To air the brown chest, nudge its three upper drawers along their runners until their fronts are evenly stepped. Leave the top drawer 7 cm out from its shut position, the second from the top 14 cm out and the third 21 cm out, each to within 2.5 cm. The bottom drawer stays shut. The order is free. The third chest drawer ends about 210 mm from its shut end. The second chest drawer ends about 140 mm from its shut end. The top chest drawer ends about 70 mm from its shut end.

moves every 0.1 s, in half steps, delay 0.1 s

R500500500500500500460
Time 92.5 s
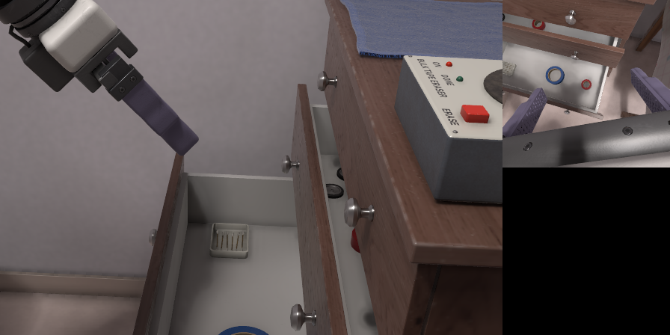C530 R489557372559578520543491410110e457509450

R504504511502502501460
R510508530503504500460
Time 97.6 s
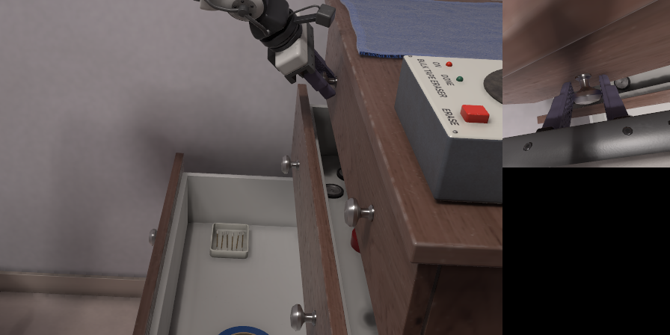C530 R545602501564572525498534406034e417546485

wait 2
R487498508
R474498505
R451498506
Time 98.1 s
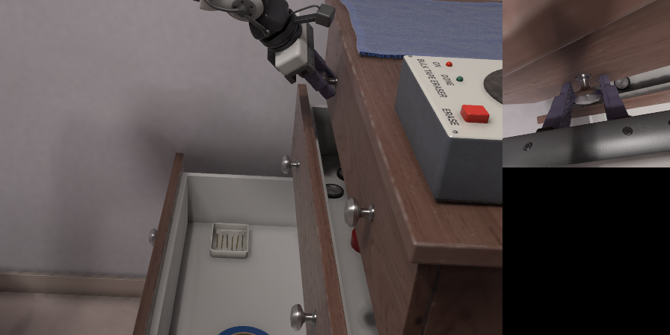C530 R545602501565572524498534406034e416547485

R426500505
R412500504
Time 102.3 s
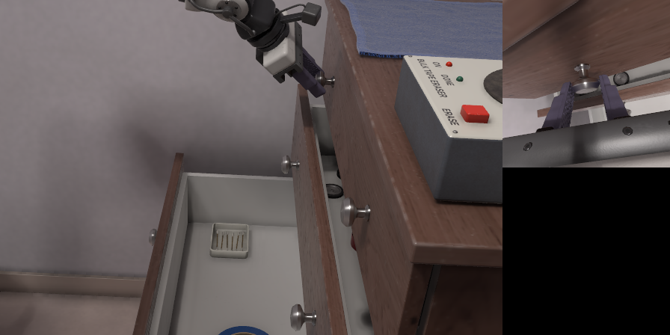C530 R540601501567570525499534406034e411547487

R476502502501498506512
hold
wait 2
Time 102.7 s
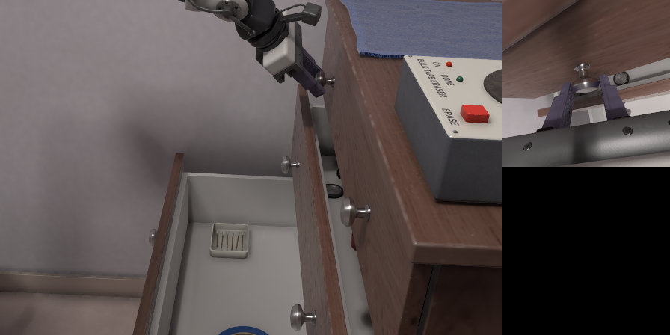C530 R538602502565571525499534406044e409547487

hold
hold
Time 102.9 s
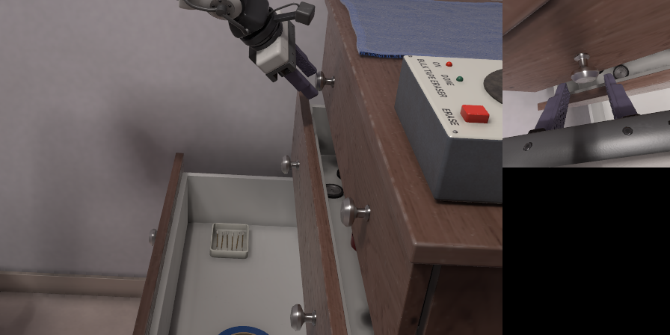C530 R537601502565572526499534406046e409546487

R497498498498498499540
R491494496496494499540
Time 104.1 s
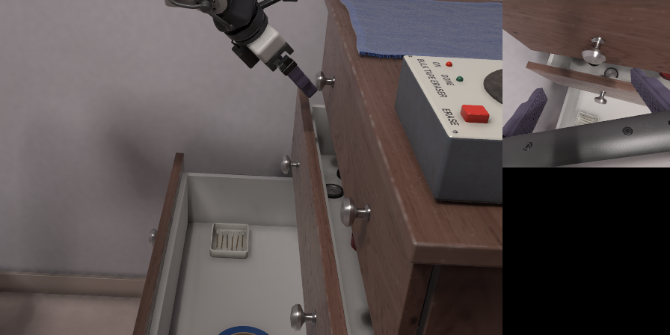C530 R528597500559572535548504412110e403553488

R490494497480464490500e504514498
R491494498480464490500
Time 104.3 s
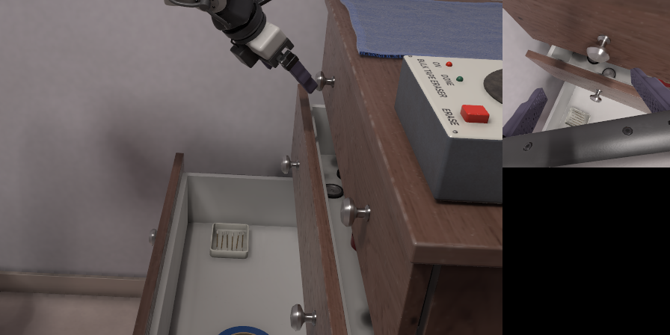C530 R527597500557573537558496419110e403554487

R494496498479464492500
R496496499480466490500
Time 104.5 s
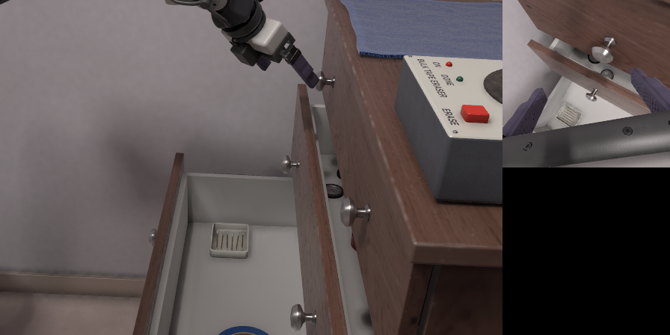C530 R526596500555574539568488428110e404556487

R497496498480466490500
R498498499480466490500
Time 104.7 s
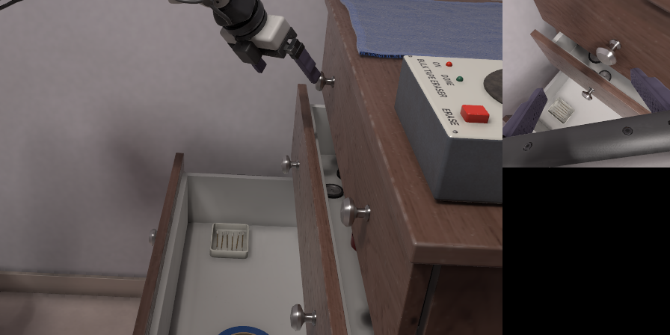C530 R525596500553575540575481437110e405557487

R501498498480464490500
R501498498480464490500
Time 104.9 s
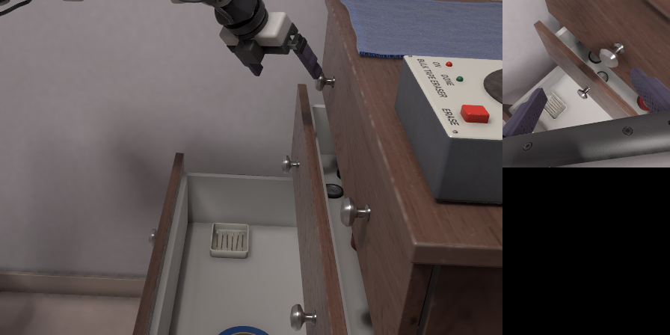C530 R525596499550576541582474448110e406559486

R504498498479466492500
R506498499479466492500
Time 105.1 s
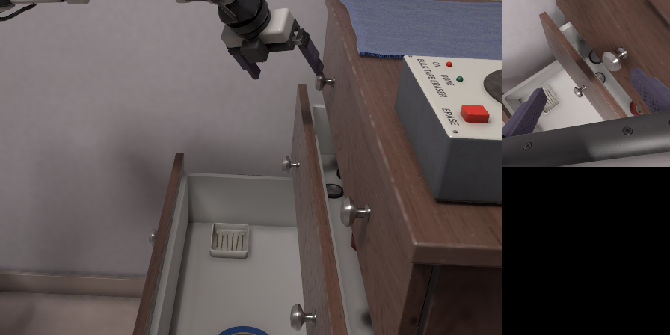C530 R525595499548577542586468461110e409560486

R504500501483472492500
hold
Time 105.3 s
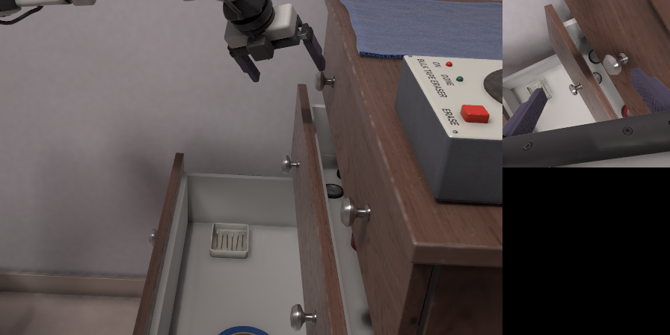C530 R526595499545579541589463474110e411562485

hold
hold
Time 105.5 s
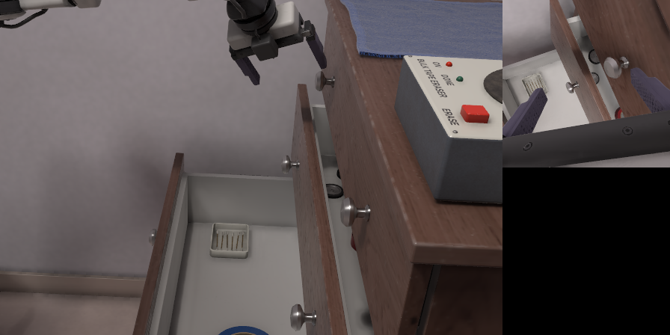C530 R526595499544580541590461478110e411562485

R507514508
R514526515
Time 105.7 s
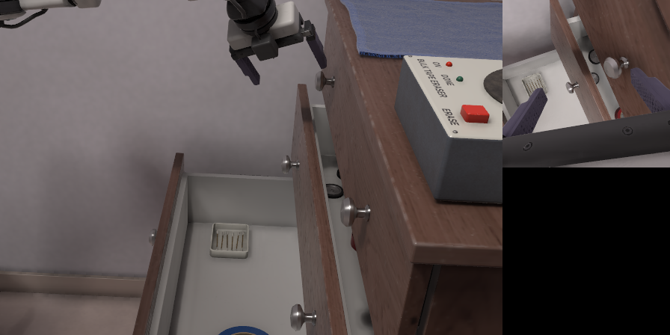C530 R527596500544579541590461478110e411562485

R517532518
R514528515
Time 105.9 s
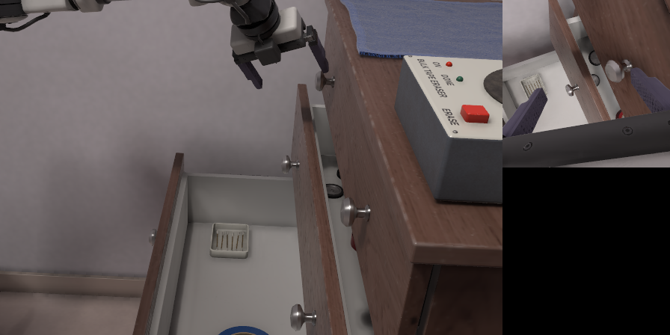C530 R528599502544580541590462478110e412564484

R510520510
R505512506
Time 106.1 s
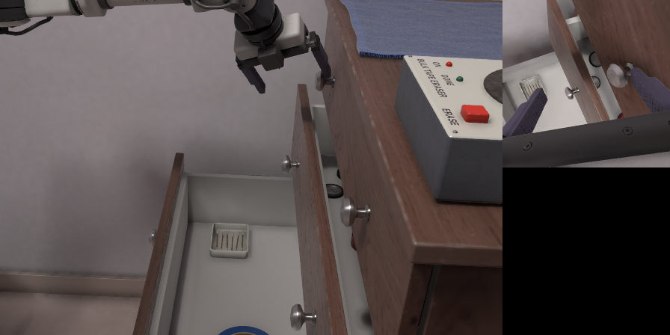C530 R529602503544580541590462478110e413565484

R501506506e499496502
R495504504
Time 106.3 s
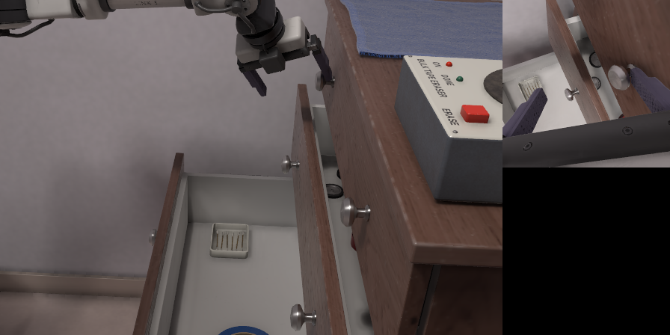C530 R530602503544580541590461478110e413565484

R488504503
R482506504500498500500
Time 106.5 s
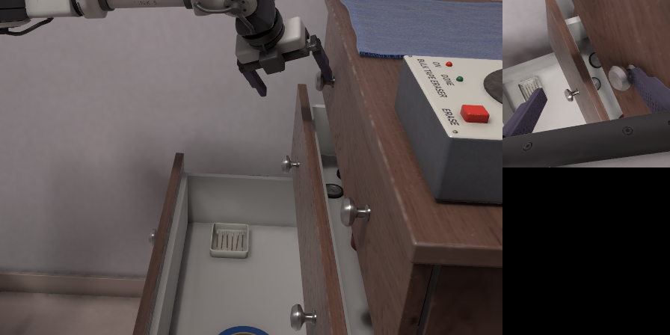C530 R530602503545579541589461477110e413564484

R474508505
R467510508
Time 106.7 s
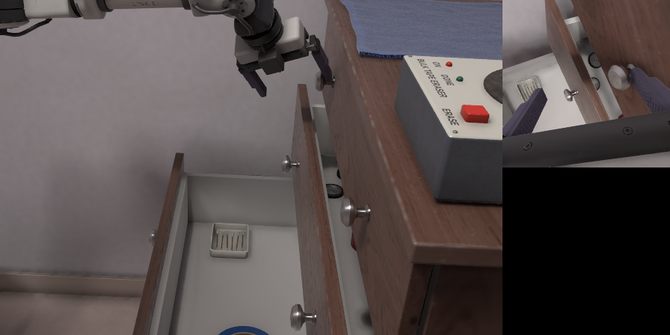C530 R530602503546578541589460477110e412565484

R458510509
R456510509
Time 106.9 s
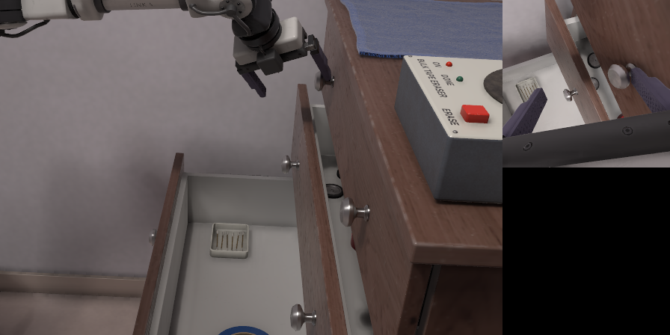C530 R529602503547578541588459477110e410565484

R460510510
R468510509
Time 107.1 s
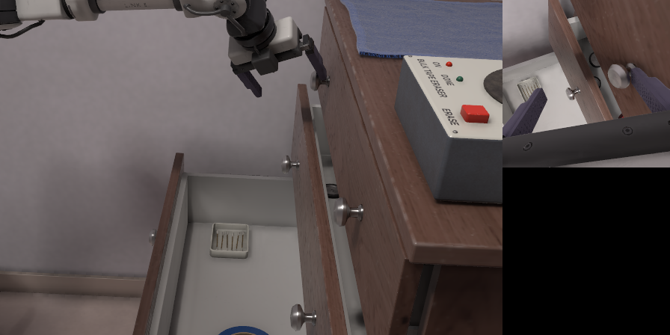C530 R527602503547578541588459477110e409566485

hold
R473510510
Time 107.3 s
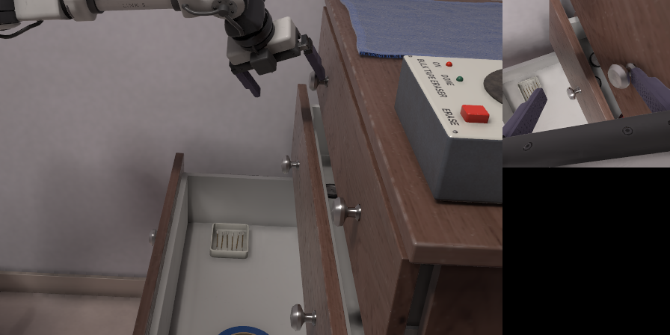C530 R527602503547578541588459477110e409566485

hold
R470512510
R466514512
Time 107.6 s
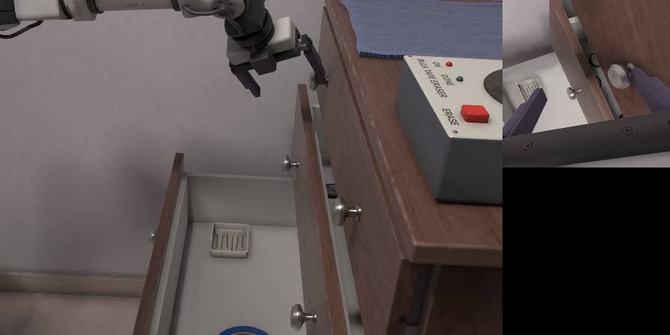C530 R527602503547578541588459477110e409566485

R458516513
R449518515
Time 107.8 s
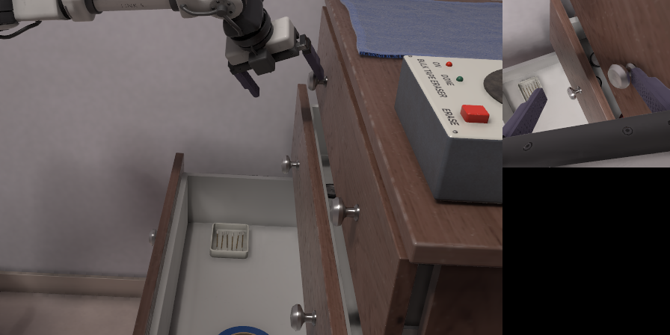C530 R526602503548577541588458477110e407566485

R442518514
R438518513
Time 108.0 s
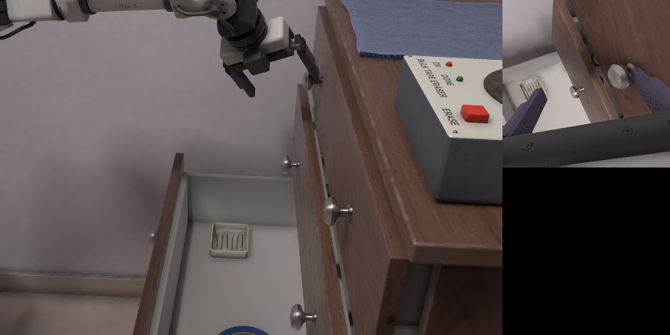C530 R523602503549577541587458476110e404567485

R438518513
R438518513
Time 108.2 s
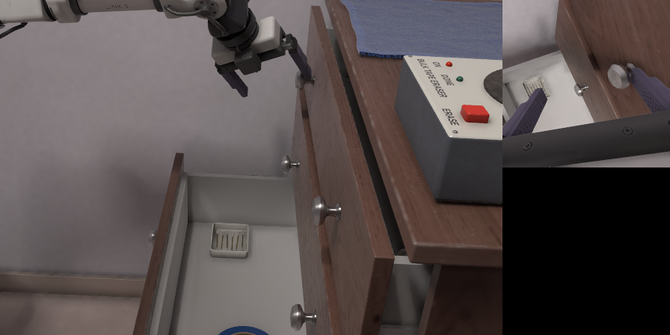C530 R519602503549577541587457476110e401568485

R440518513
R446518512
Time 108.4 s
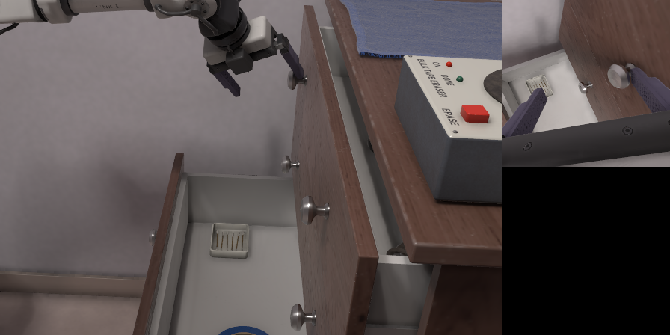C530 R516602503549577541587457476110e397568485

R453518513
hold
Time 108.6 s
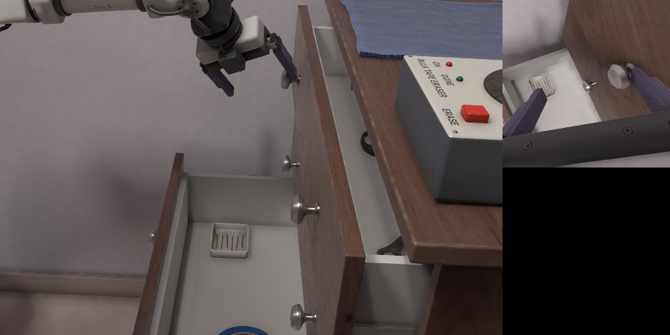C530 R514602503549577541587457476110e395568485

hold
hold
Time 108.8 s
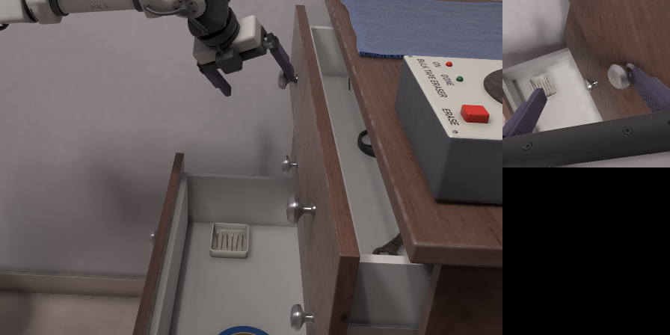C530 R514602503549577541587457476110e395568485

R482502504
R489488494
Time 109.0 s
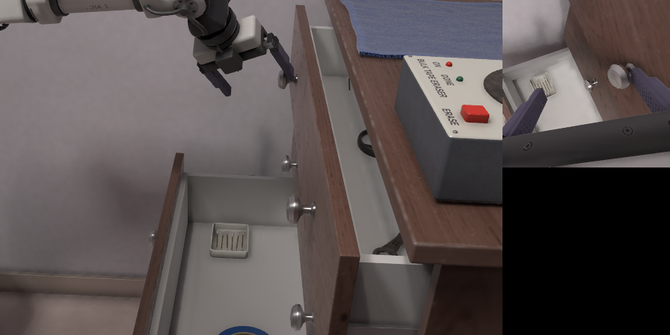C530 R514602503548577541588458477110e395568485

R485472486
R474464481
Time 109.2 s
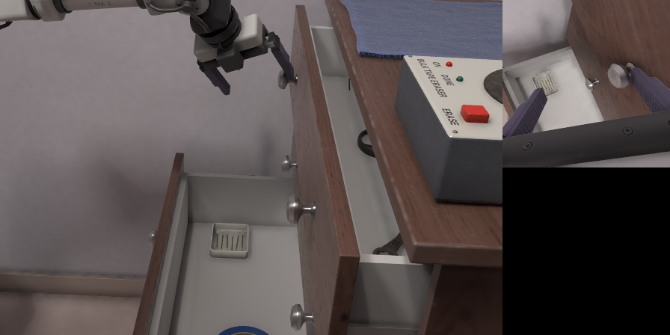C530 R513600502545579542589460478110e396566486

R449490485500500503500e459492502
R434532491
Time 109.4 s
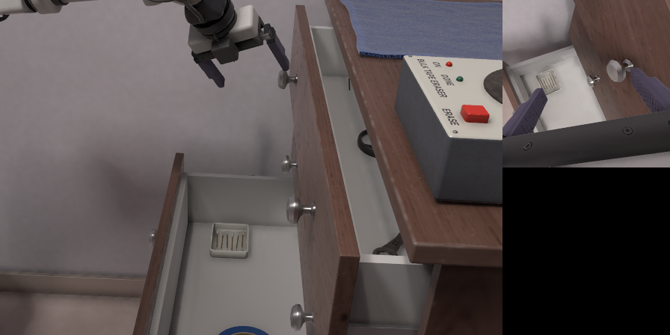C530 R508598500545579542589461478110e393565486

R448574499
R482598497
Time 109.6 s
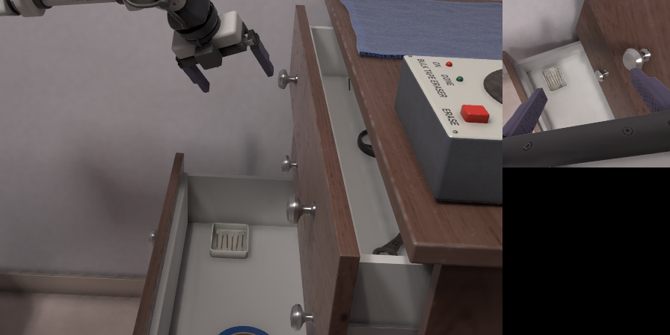C530 R502604500545579542590461478110e387569485

R515610496
R534608498
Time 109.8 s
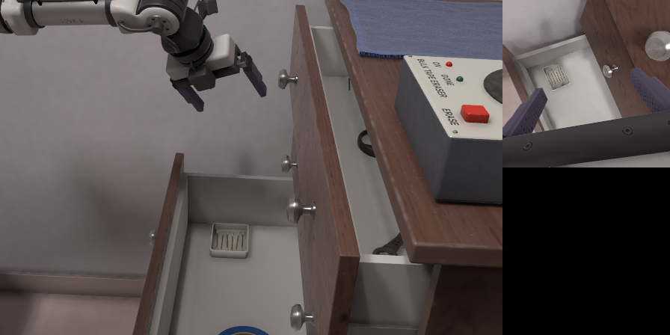C530 R503615500544579542590461478110e387574483

R548600499
R553594499
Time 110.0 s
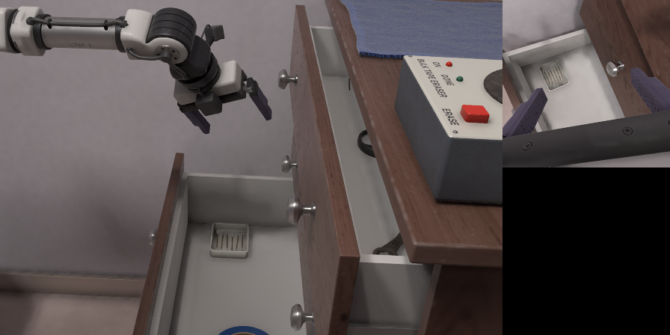C530 R508625499544579542590462478110e391579482

R547574500
R536554499
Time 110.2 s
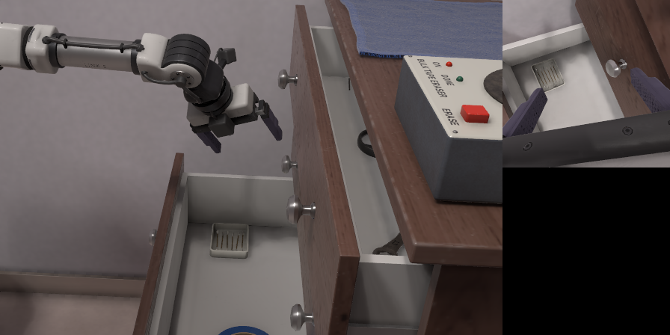C530 R513634499544580542590462478110e396583480

R520528500
R508512499
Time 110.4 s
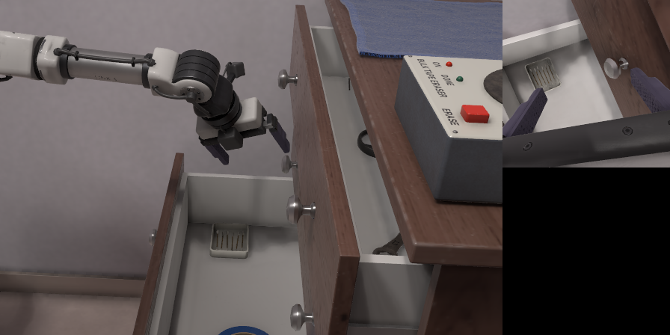C530 R515637499544580542590462478110e399584479

hold
hold
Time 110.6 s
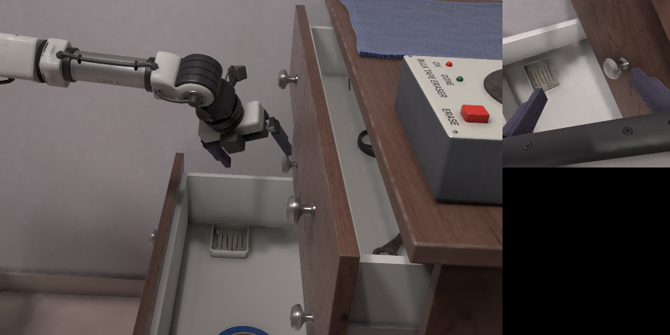C530 R515637499544579542590462478110e399584479

hold
R506512509
R511526516
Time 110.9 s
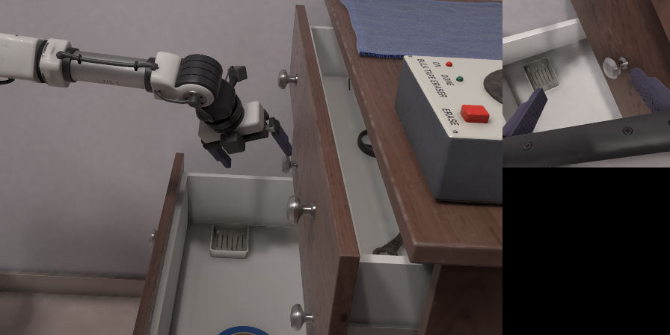C530 R516638500544579542590462478110e399584479

R514534518
R512528514
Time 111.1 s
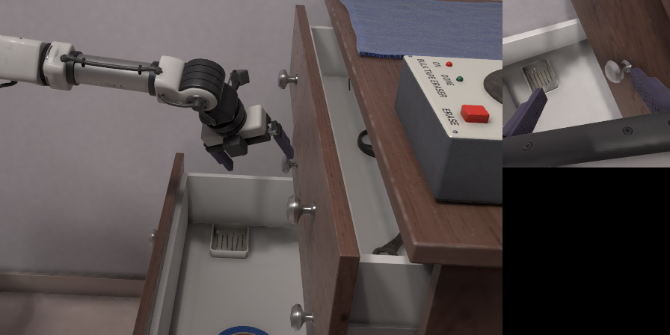C530 R517642501544580542590462478110e401585478

R509518512
R505512506
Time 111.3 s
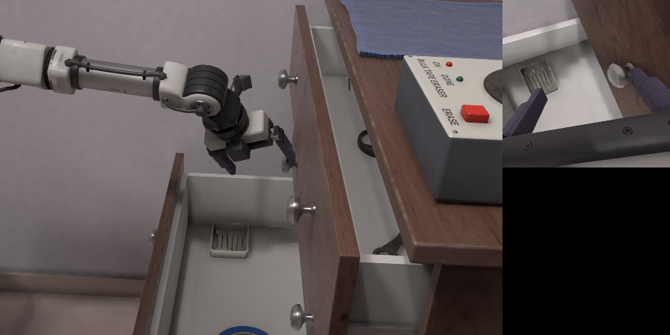C530 R518644503544580542590462478110e402586478

R499508504
R493506502
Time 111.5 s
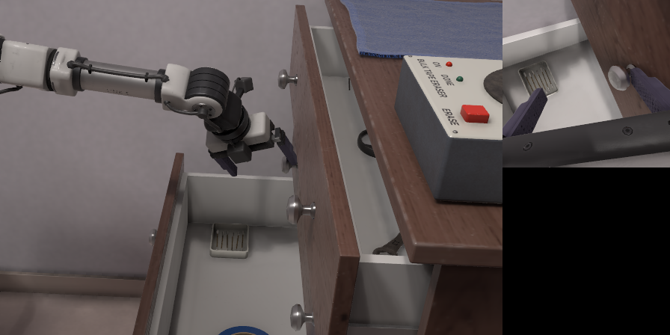C530 R518644503544579542590462478110e402586478

R488506503
R479508504
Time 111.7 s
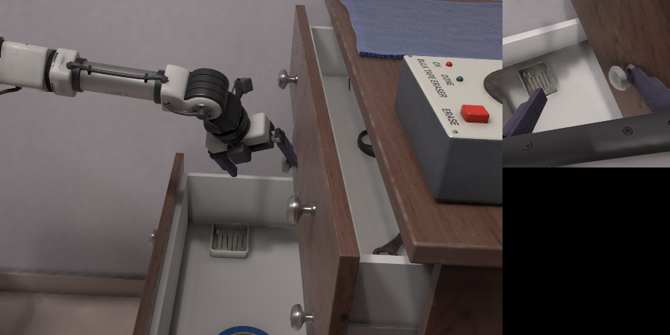C530 R518644503545579542589461478110e402587478

R468510506
R457512508
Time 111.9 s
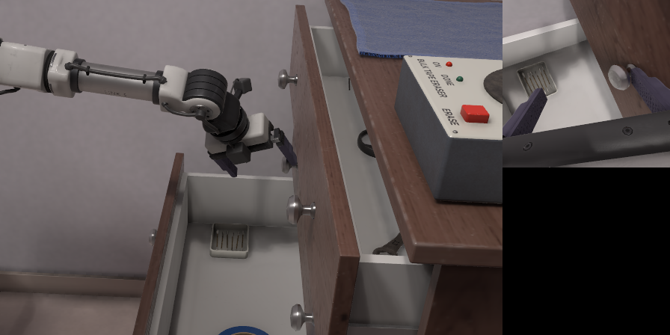C530 R518644503546578541589460477110e401587478

R442512507e455498504
R434512508
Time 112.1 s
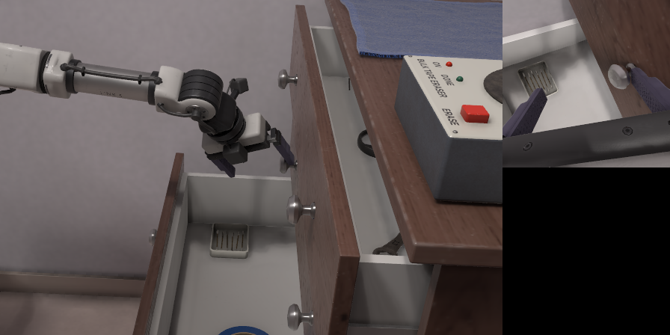C530 R515644503547578541588459477110e398587478

R428512509
R426514509
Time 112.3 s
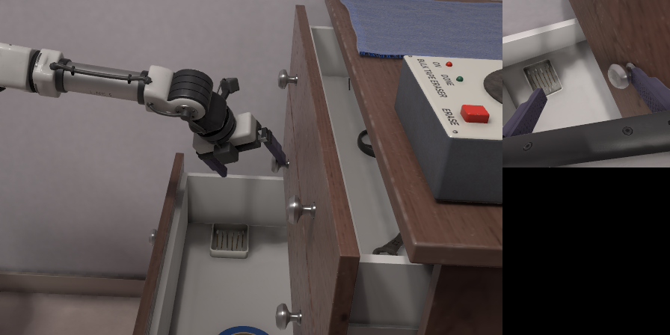C530 R511644503547578541588459477110e393587478

R426514509
R426514509
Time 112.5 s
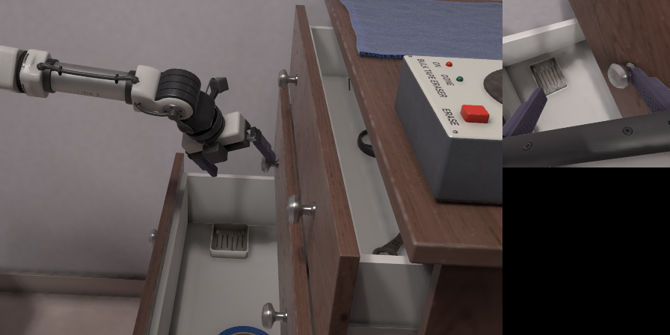C530 R506644503548578541588458477110e388588478

R428514509
R430514510
